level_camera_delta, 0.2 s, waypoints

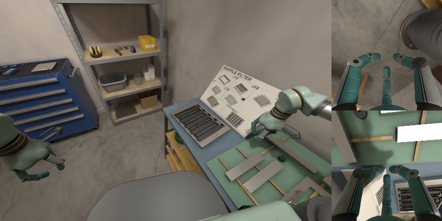R 476 481 332, 2 100 3, -99 1 16, 15, tips 0 -15 146, 13 8 146, -13 8 146. L -412 427 153, 0 100 1, 100 0 1, 34, tips 0 25 147, 22 -12 146, -21 -13 147. Base. Camera 1431, 0 68 73, 100 0 0

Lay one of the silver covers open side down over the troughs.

R570499471501467500501t500500500i500500500m501500500 L500500500500500500499t500500500i500500501m500500500 B500500500
